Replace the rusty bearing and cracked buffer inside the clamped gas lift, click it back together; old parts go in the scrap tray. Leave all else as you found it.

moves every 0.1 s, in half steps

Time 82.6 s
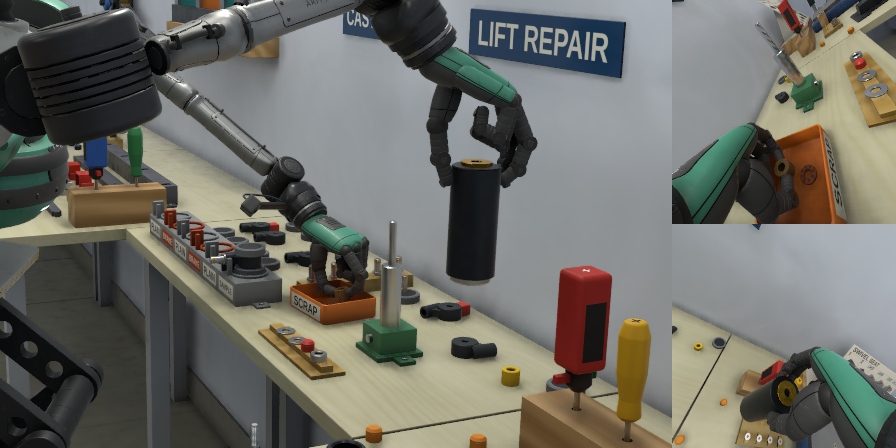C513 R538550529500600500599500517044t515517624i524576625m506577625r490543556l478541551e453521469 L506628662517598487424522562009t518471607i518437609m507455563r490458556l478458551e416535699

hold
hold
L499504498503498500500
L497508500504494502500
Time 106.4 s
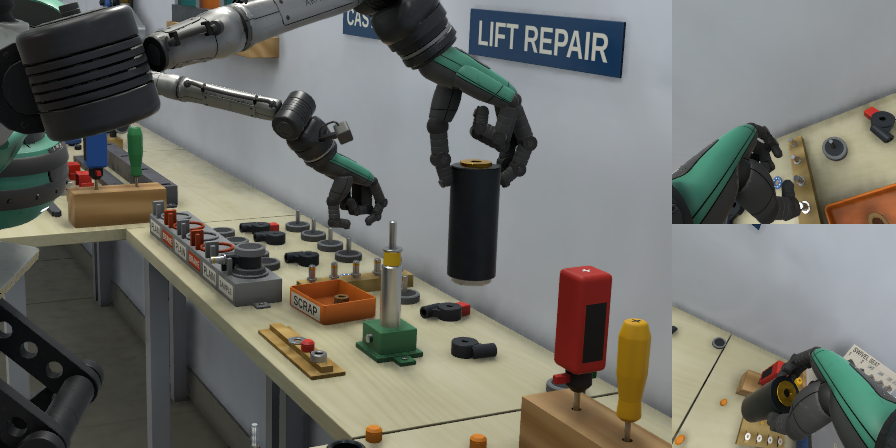C513 R538550529500600500599500517044t514517625i524576626m506577625r490543556l478541551e453520469 L511607690507599492421500439020t517477607i517429608m506456574r490460566l479461559e406543700

L485564586500492500500
L487574568500494500500
L490576549501494502500
L494562526
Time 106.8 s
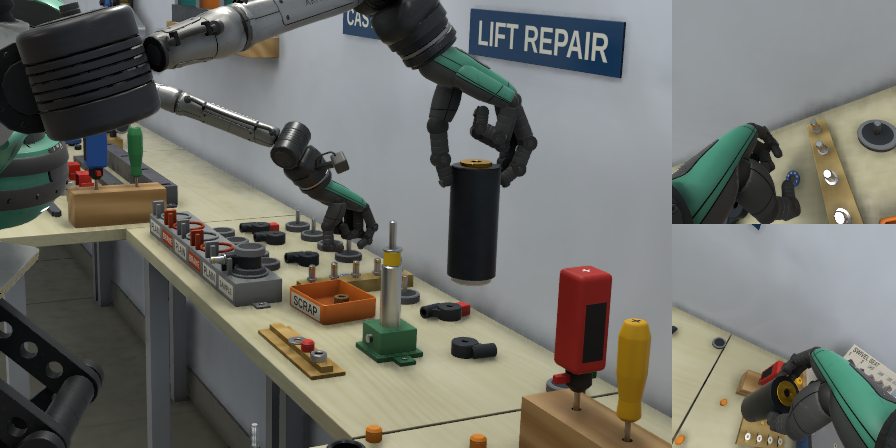C513 R538550529500600500599500517044t514517624i524576626m506577625r490543556l478541551e453520469 L509622706506599492424499435020t517477607i517429608m506456574r490460566l479461559e406546700

L497544510
L498520501
Rt503525494 L499506498
hold
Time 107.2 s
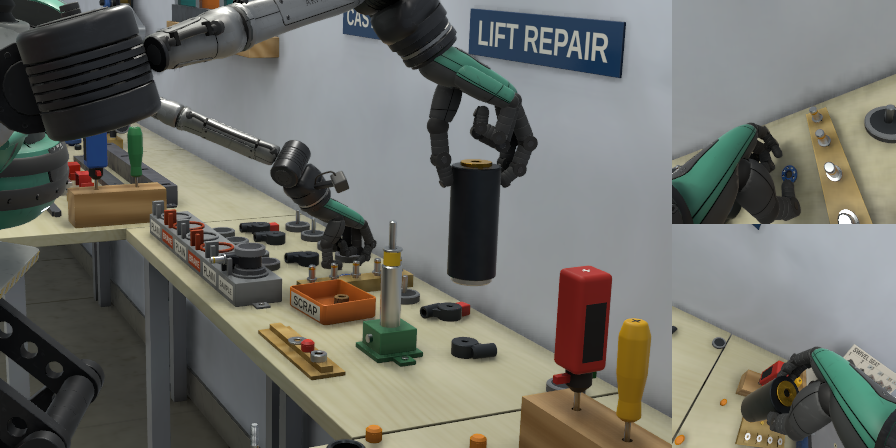C513 R538550529500600500599500517044t515517625i524576626m506577625r490543556l478541551e453520469 L508629707506599492425500434020t517477607i517429608m506456574r490460566l479461559e407549699

hold
L500498500
hold
L498504501
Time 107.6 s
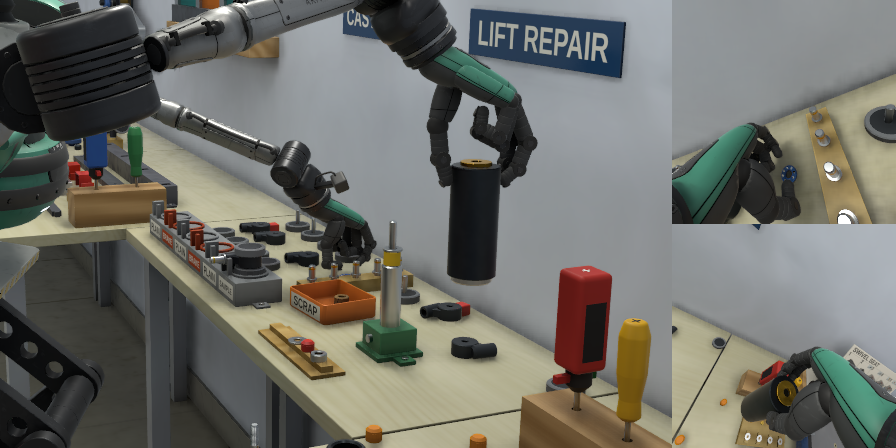C513 R538550529500600500599500517044t516517625i524576626m506577625r490543556l478541551e453520469 L508629707506600492425500434020t517477607i517429608m506456574r490460566l479461559e407549699

L496514501
L496522501
L496524501e506504498
L497516500e504500499
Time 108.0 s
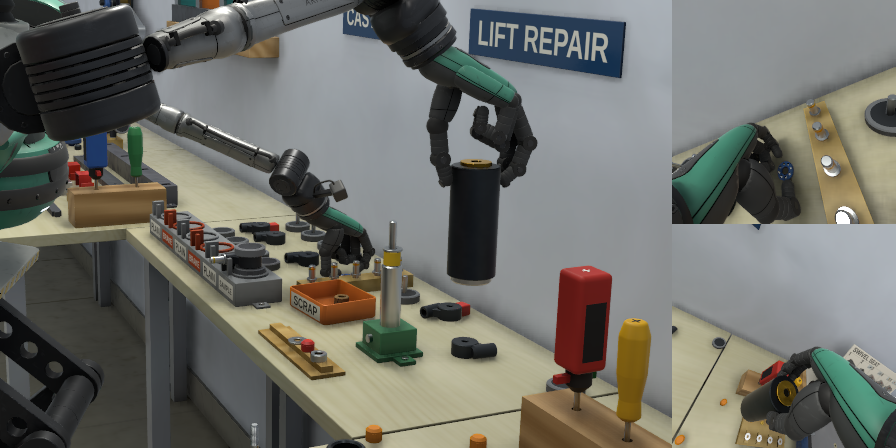C513 R538550529500600500599500517044t516517625i524576626m506577625r490543556l478541551e453520469 L508633707506600492425499434020t517477607i517429608m506456574r490460566l479461559e407551699

L498504501
hold
hold
hold
Li500501500
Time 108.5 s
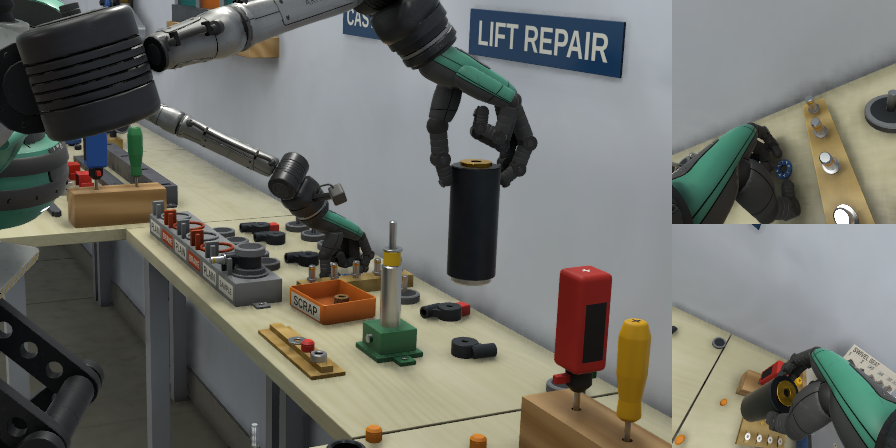C513 R538550529500600500599500517044t516517625i524576626m506577625r490543556l478541551e453520469 L507634707506599492425500434020t517477607i517429608m506456574r490460566l479461559e408551699

Lt501495500i501505500
hold
Li501505500
Li500505500
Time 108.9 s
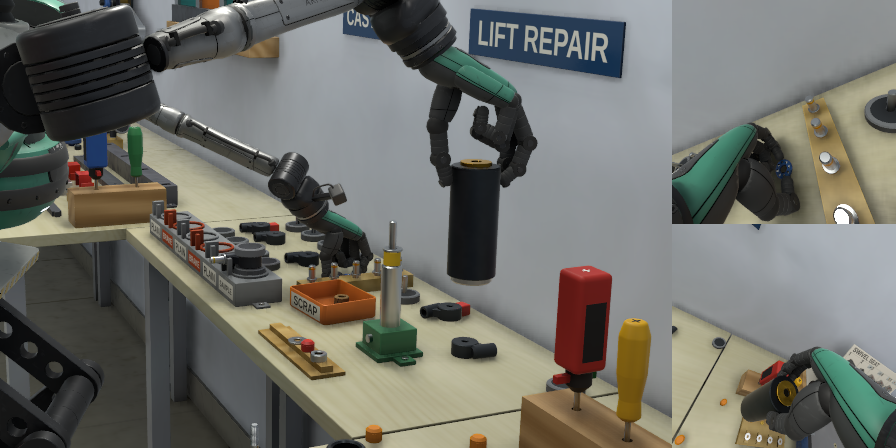C513 R538550529500600500599500517044t516517625i524576626m506577625r490543556l478541551e453520469 L507634707506600492425500434013t518473607i518434608m506456574r490460566l479461559e408551699

Lt500499500i500505500
Lt499502499i500501499
Lt499499498i500502498m500500499r500500499l500500499
Lt500496498i501504498m500500497r500500497l501500497
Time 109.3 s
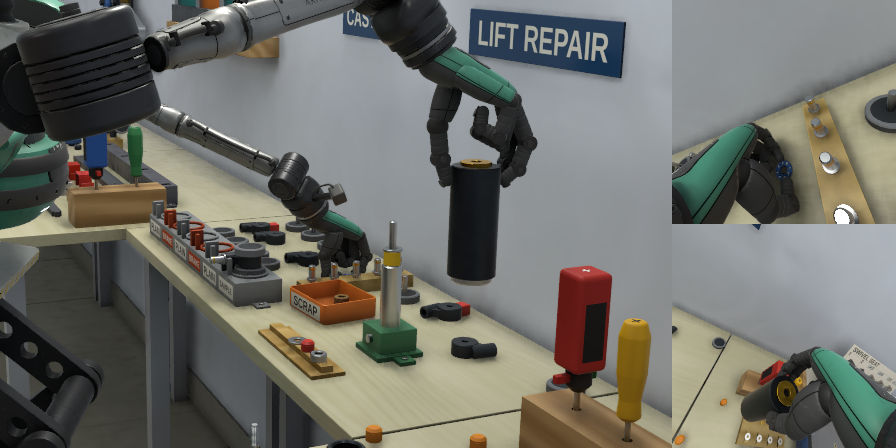C513 R538550529500600500599500517044t516517625i524576626m506577625r490543556l478541551e453520469 L507634707506600492425500434012t517474606i518436607m506456574r490460565l478461559e408551699

Lt501495498i501504498
L500498500t501495499i501506498m500500497r500500497
Lt500495499i501507498m500500497r500500497l501500498
Lt500496499i501506498m500500497l501500498
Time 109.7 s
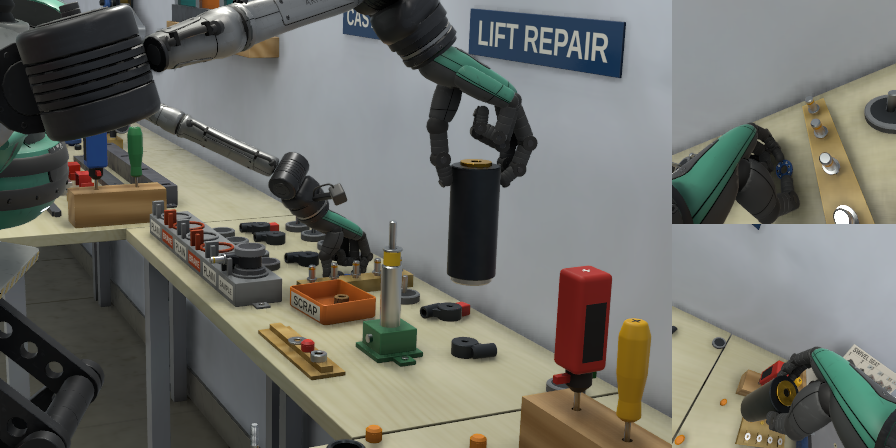C513 R538550529500600500599500517044t516517625i524576626m506577625r490543556l478541551e453520469 L508634707506600492425500434011t518472606i518436608m506456569r490460561l479461556e408551699

L500490500t500498499i501504498m500500497r500500497l500500498
L500476500t499499499m500500497l500499498
L501448494r500499498
L500422483499502498500i500504499
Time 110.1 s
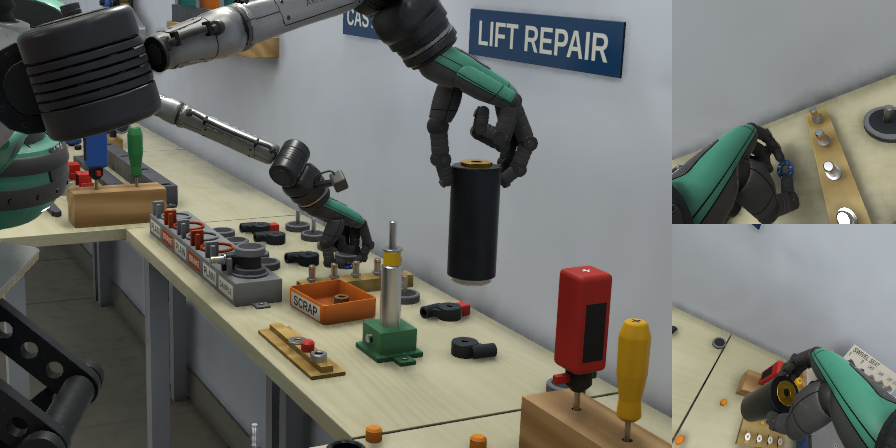C513 R538550529500600500599500517044t516517625i524576626m506577625r490543556l478541551e453520469 L508626706507599492425500434011t518472607i518436608m506456566r490459559l479460553e407548699

L503412463500504500500r500499500
L509414440500506500500t500498499
L513424422500508500500i501504498r500499500
L514434412500508500500t500497499i501505498m500499499r500499499l500499499
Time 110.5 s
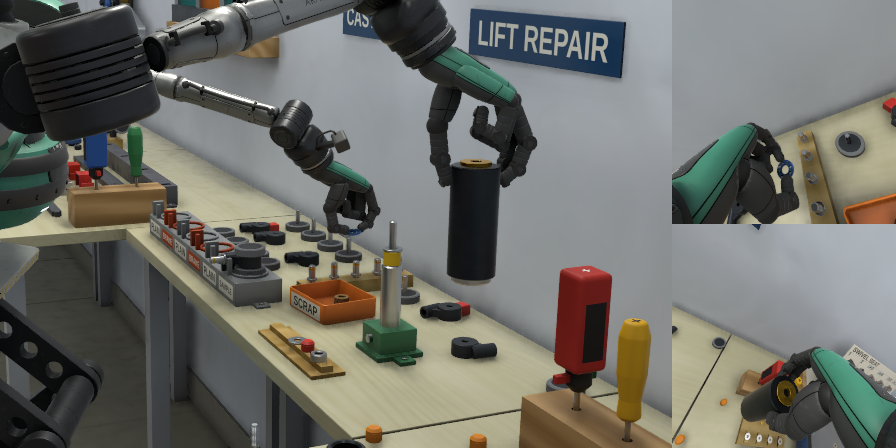C513 R538550529500600500599500517044t516517625i524576626m506577625r490543556l478541551e453520469 L510608692507599492422501438011t518472607i518436608m506456566r490459559l479460553e406541700

L515446404498508501500t500496498i501506497m500499498r500499498
L517454400498508501500m500499498l500499498
L518460397498510501500t500495497i501507497m500500498r500499498
L517464395500510500500t499496497i501506497
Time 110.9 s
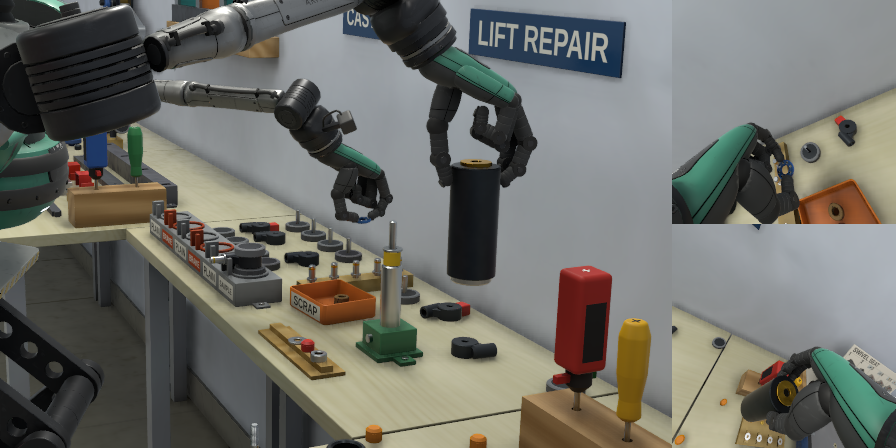C513 R538550529500600500599500517044t516517625i524576626m506577625r490543556l478541551e453520469 L513599670506599492418500443011t518472607i518436608m506455564r490458557l478458551e411549698

L517464395500510500500t499495497m500500499
L517464395500510500500i501507497
L517464395500510500500
L517464395498510501500t500497498i501505498e572532456
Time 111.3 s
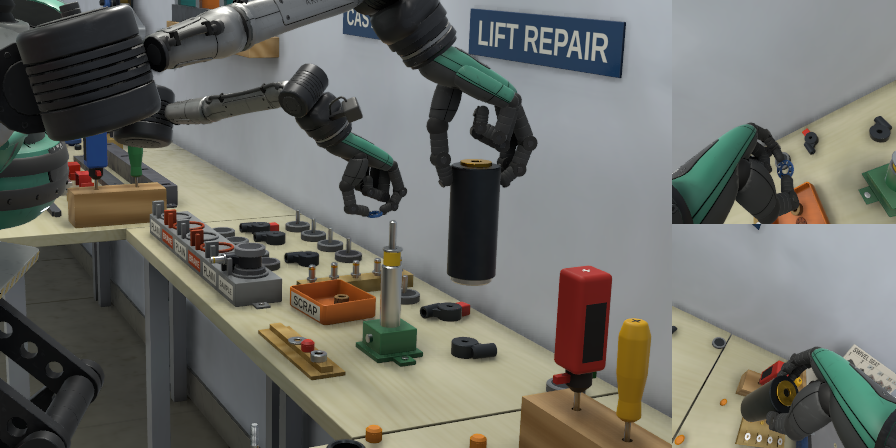C513 R538550529500600500599500517044t516517625i524576626m506577625r490543556l478541551e453520469 L517591648505599491414500449011t518472607i518436608m506455563r490457556l478458551e424560691

L517464395498510501500i501506497e574524452
L518462397500508500500e574520445
L516466398500508500500e572516442
L517468402500510500500t499496498
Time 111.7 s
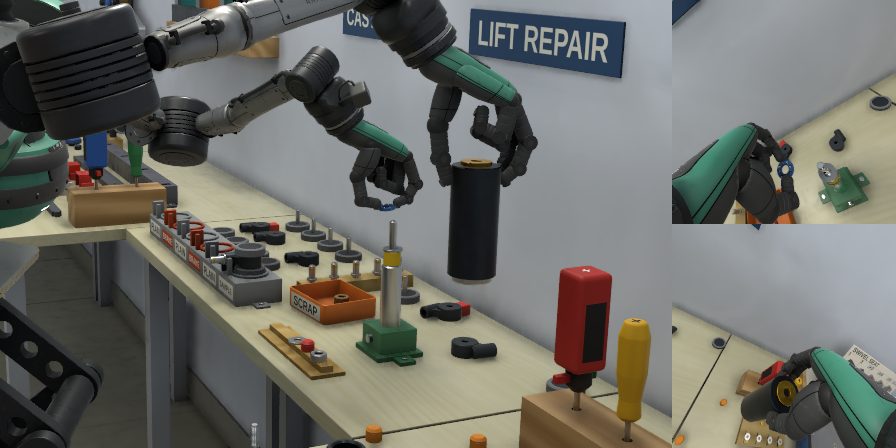C513 R538550529500600500599500517044t516517625i524576626m506577625r490543556l478541551e453520469 L521583625504600491411500455011t518472607i518436608m506455563r490457556l478458551e440564680

L512484423t499498498i501505498
L508502453499504498500t499499499i501504499m500500501r499500501l500500501
L504510478m500500502l500501502
L500506493m500501503r500501502
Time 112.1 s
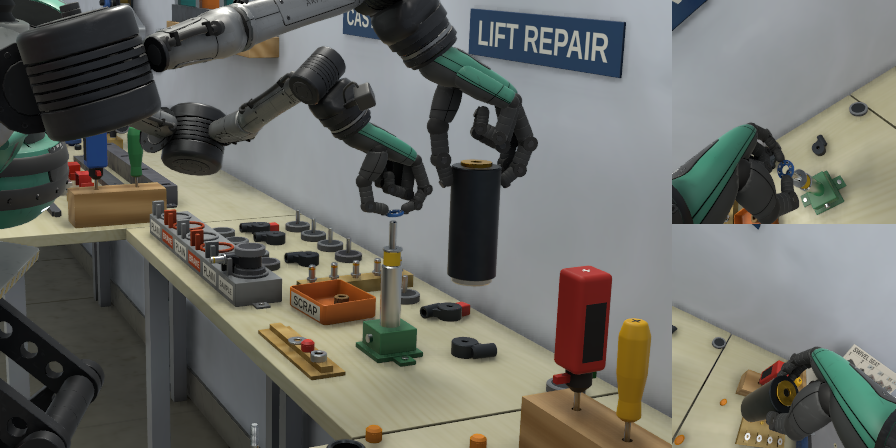C513 R538550529500600500599500517044t516517625i524576626m506577625r490543556l478541551e453520469 L522583616504599491409500458011t518472607i518436608m506455564r490457557l478459552e447566672

hold
hold
hold
L497502502
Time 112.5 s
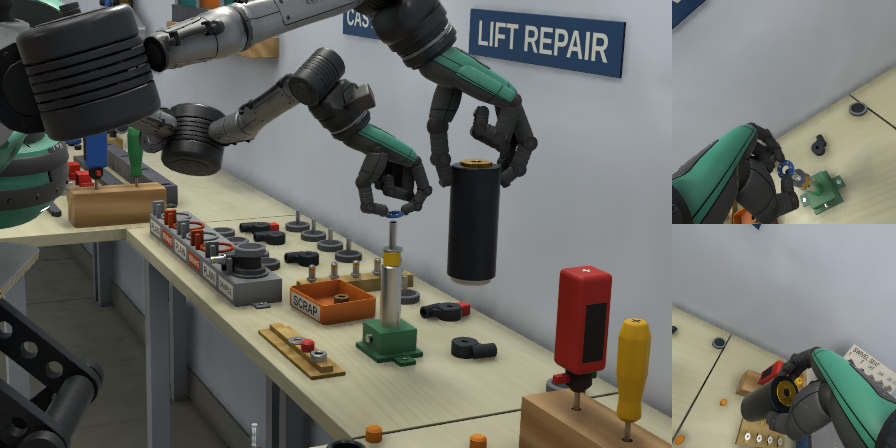C513 R538550529500600500599500517044t516517625i524576626m506577625r490543556l478541551e453520469 L522584616504599491409500458011t518472607i518436608m506456566r490458559l478459553e447566672

L495504503
L497510502
L498518501
L498530501
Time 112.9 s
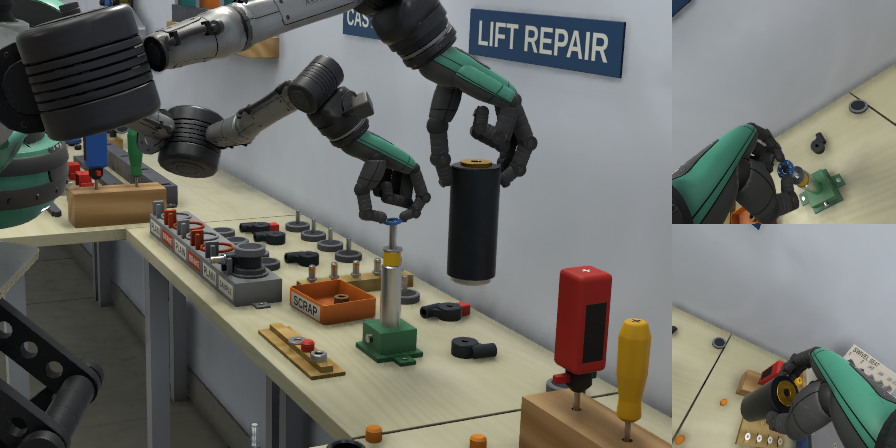C513 R538550529500600500599500517044t516517625i524576626m506577625r490543556l478541551e453520469 L522587616505599490409500458010t518472607i518436608m506456566r490458559l478459553e446567672

L498536501
L497536500i500504498m500500501r500500501l501500501
L499530498
L499516498
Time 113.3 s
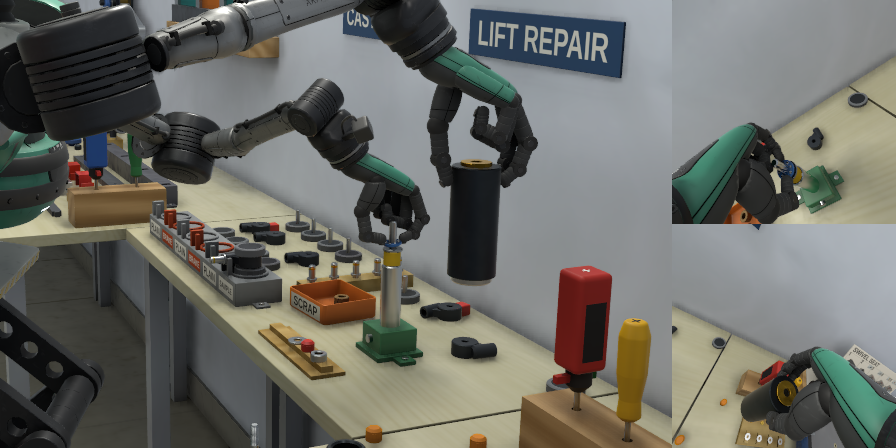C513 R538550529500600500599500517044t516517625i524576626m506577625r490543556l478541551e453520469 L522594616504599491409500458011t518472607i518436608m506456567r490458559l479459554e444570673

L497504500
hold
hold
Li501503499
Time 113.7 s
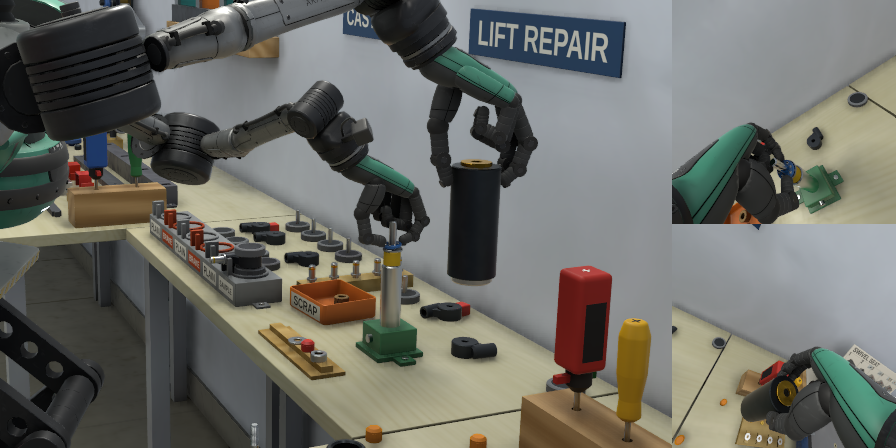C513 R538550529500600500599500517044t516517625i524576626m506577625r490543556l478541551e453520469 L522595616504599490409500458011t518472607i518436608m506456567r490458560l479459554e443570673

L497500500t500499500i500501500
Lt500501500i500499500
Lt500502500
Lt500503500i500498499
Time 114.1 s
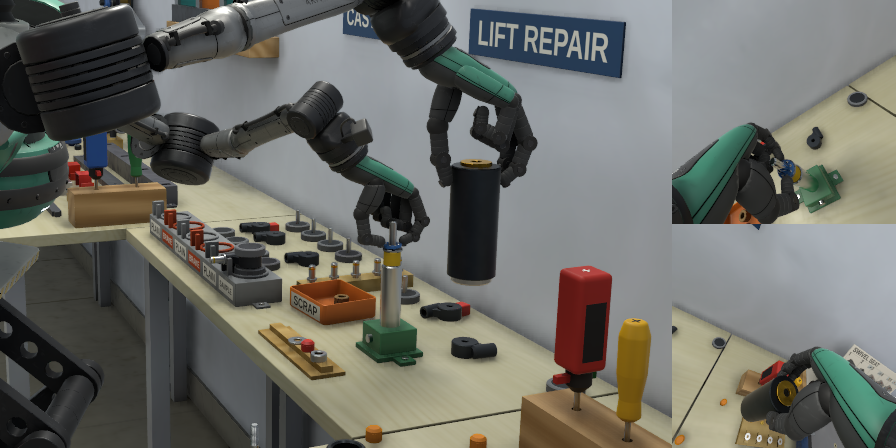C513 R538550529500600500599500517044t516517625i524576626m506577625r490543556l478541551e453520469 L522595616504599490409500458012t518473607i517435609m506456567r490458560l479459554e443570673

L500496500t500503500i500497500
Rt500525493i498489498 L500484500t499505500i499493500m500500501r500500501l500500501
L498466501t499503500i499495500m500500504r500501503l500501502
L497444500m500500505r500502503l500502503
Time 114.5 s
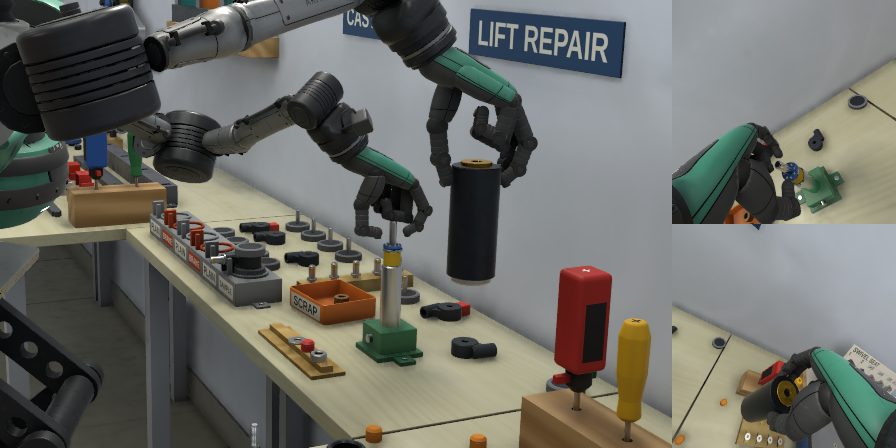C513 R538550529500600500599500517044t515517624i523576626m506577625r490543556l478541551e453520469 L522590616504599490409500458020t517478607i517429608m506456569r490459561l479460555e444569673

L492432499m500500505r500502503l501502503e519474499
L456452497502500499500r500501503e498482514
L419484496m500500502l500500502e474498528
L403520495502502496500
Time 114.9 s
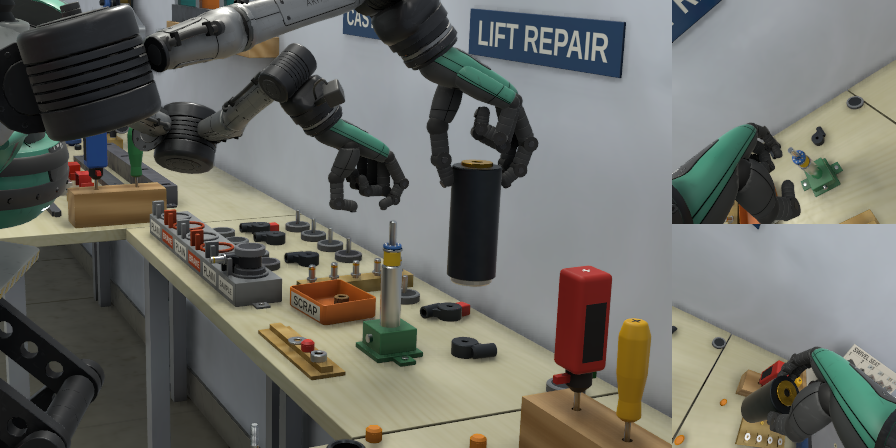C513 R538550529500600500599500517044t515517624i523576626m506577625r490543556l478541551e453520469 L511583615506599491409502458020t517478607i517429608m506456573r490460565l479462558e443566675

L403548495502502496500r500499501
L413570495l500499501
L428588495502500499500
L448600495
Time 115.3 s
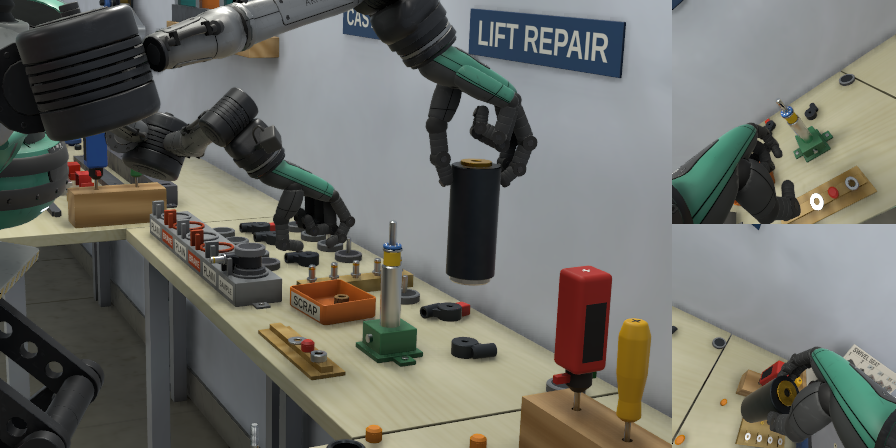C513 R538550529500600500599500517044t515517624i523576626m506577625r490543556l478541551e453520469 L493599614508599492409504458020t517478607i517429608m506456574r490460566l478461559e431571682

Rt502525494 L462604498502500499500e455516512
L477604499e466514507
L487598499
L494576499
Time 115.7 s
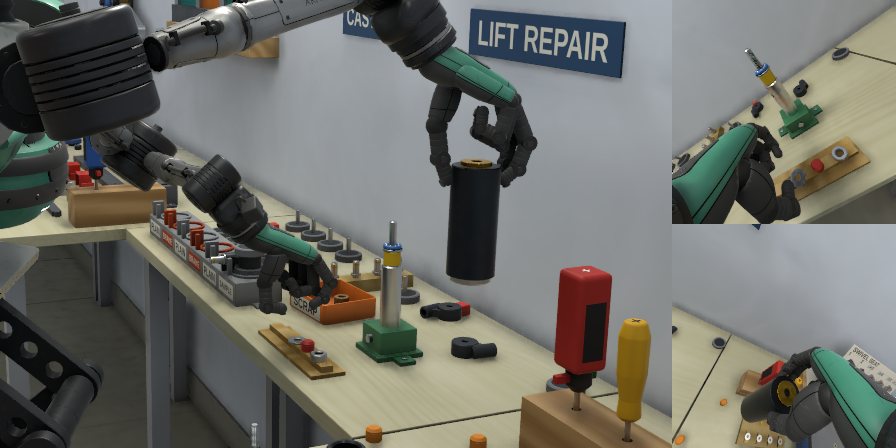C513 R538550529500600500599500517044t515517624i523576626m506577625r490543556l478541551e453520469 L489621614508599493409504459020t517478607i517429608m506456574r490459566l478461559e423575684

L497548500
L498522501
hold
hold
hold
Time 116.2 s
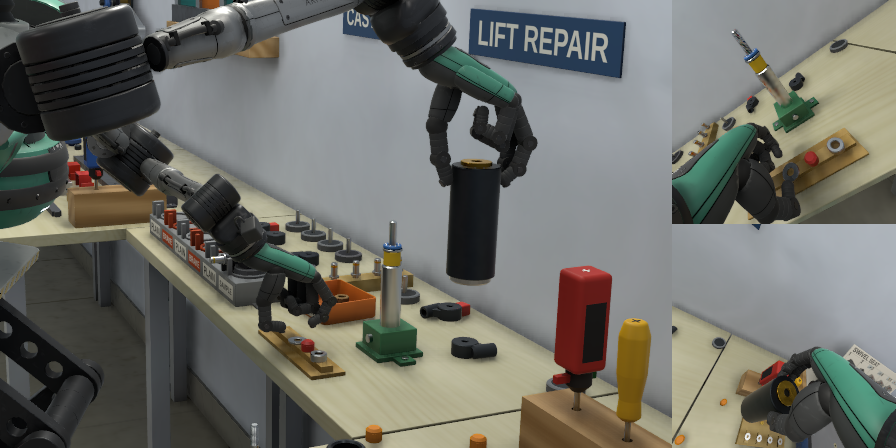C513 R538550529500600500599500517044t515517624i523576626m506577625r490543556l478541551e453520469 L489625614508599492409504459020t517478607i517429608m506456574r490459566l478461559e421576683

L500508500
L502520499
L500524500
L500520500
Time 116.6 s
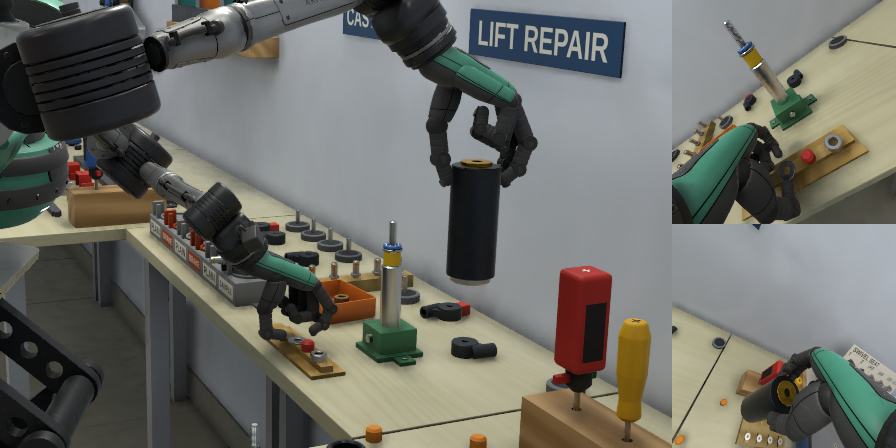C513 R538550529500600500599500517044t515517624i523576626m506577625r490543556l478541551e453520469 L489628614508599492409504458020t517478607i517429608m506456574r490459566l478461559e421577683

L500510500
hold
hold
Lt501495500i501505500
Rt503525494 L497500500
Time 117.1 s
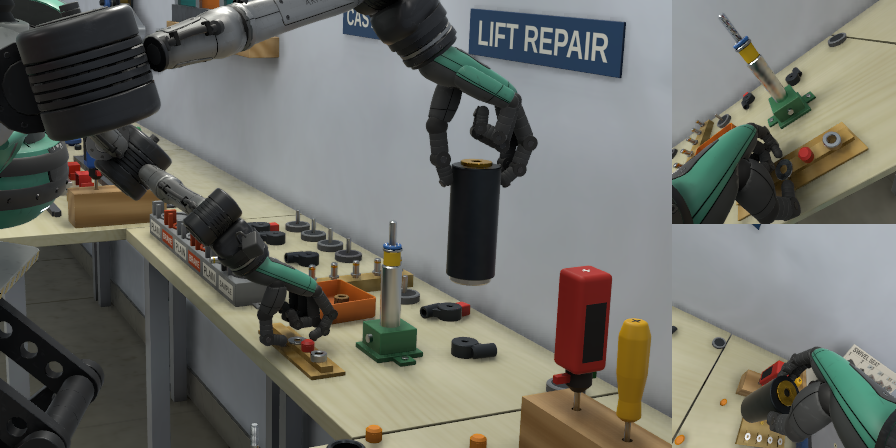C513 R538550529500600500599500517044t515517624i523576626m506577625r490543556l478541551e453520469 L489630614508599492409504459019t517477607i517430608m506456574r490459566l478461559e421578682

Li501505500
Li500505500
Lt500501500i500501500
Lt499501499i500502499
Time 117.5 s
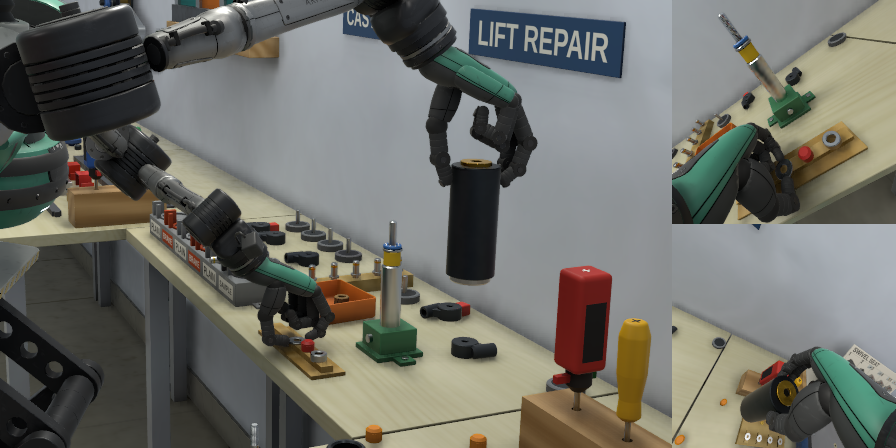C513 R538550529500600500599500517044t516517624i523576626m506577625r490543556l478541551e453520469 L489630614508599492409504459013t517474607i517435608m506456574r490459566l478461559e421578682

Lt500497498i501504498m500500497r500500497l501500498
Lt500495498i501505497
Lt500496498m500500497l501500497
Lt500497499i500504499m500500497r500500497
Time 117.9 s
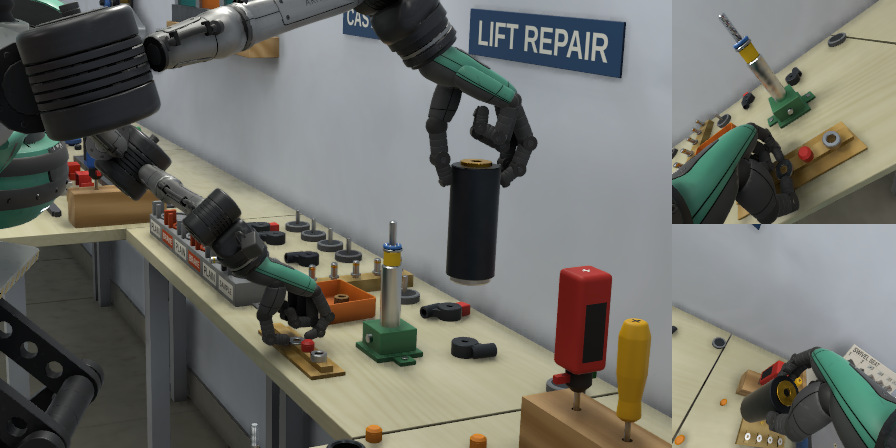C513 R538550529500600500599500517044t516517624i523576626m506577625r490543556l478541551e453520469 L489630614508599492409504459011t517472606i518436607m506456571r490460563l479461557e421578682

L500492500t501497499i501505499m500500497l500500498
L500476500t500496499i501506498m500500497r500500497l500500498
L500454500i501507497m500500497r499500497l500500498
L501428502e516480508
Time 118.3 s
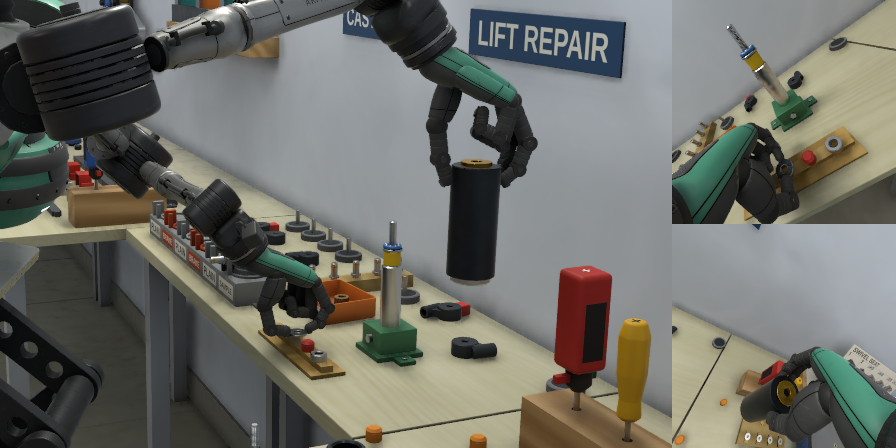C513 R538550529500600500599500517044t516517624i523576626m506577625r490543556l478541551e453520469 L489625614508599492409504458011t518472606i518435608m507456567r490460560l479460555e421577683

L506410501t500496498m500500497r500499498l500499498e525476507
L513400501e528478502
L520400501e535482495
L530402501m500499498r500499498l500499498e542482490
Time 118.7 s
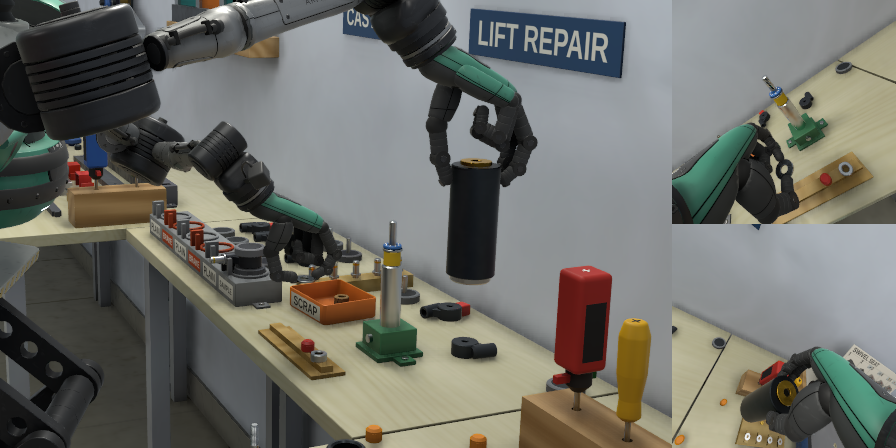C513 R538550529500600500599500517044t516517624i523576626m506577625r490543556l478541551e453520469 L492605614509599493409505458011t518472607i517435608m507456564r490459558l479460553e428572683

L541408503
Rt501525494m500488497 L554412504
L567424504r499499499l500499499
L579434505
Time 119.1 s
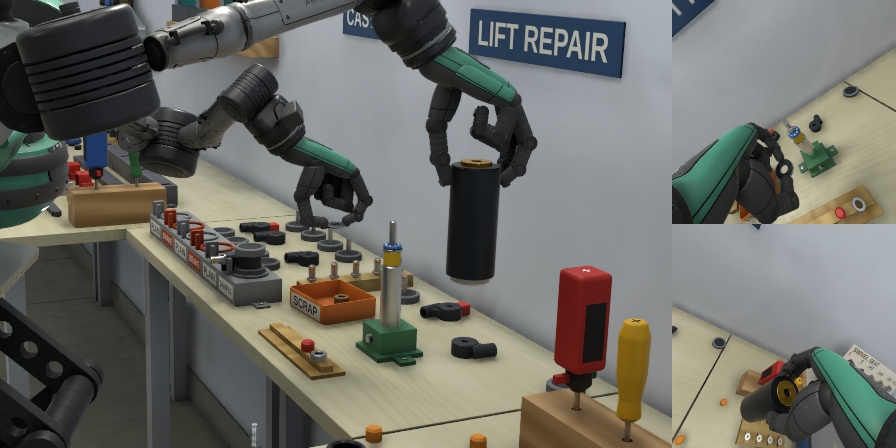C513 R538550529500600500599500517044t516517624i523576626m506577625r490543556l478541551e453520469 L504586615508599493409505458011t518472607i517435608m507455563r490458556l478458551e438569678

L582456506
L581480507499498498500
L561504506
L531522502e505500497
